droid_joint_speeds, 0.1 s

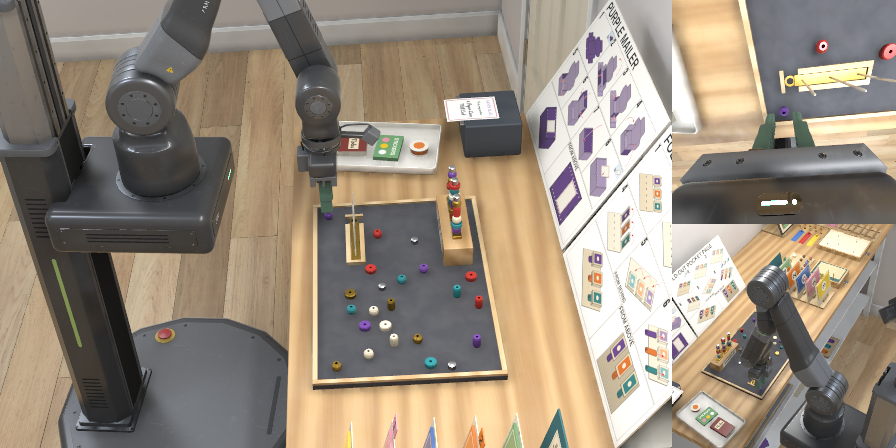R joints -6 39 122 1 20 1, 368 -31 54, 0 0 -100, 9 -100 0, 25. Torso joints 488. Camera 597 -1517 1244, -11 76 -64, 99 9 -6

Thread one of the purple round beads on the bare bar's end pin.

[0.00, 0.16, -0.01, 0.00, -0.14, -0.01, 0.77, -0.002]
